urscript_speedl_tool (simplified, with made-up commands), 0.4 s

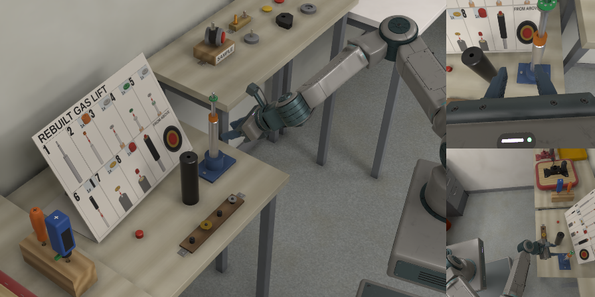R 21 1149 1353, -68 63 38, 48 -1 88, 44. Camera 1355, 0 67 74, 100 0 0

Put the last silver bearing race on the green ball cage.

speedl(in_tool([-0.190, -0.095, 0.042, -0.07, -0.03, 0.03]), a=5)
rq_move(154)
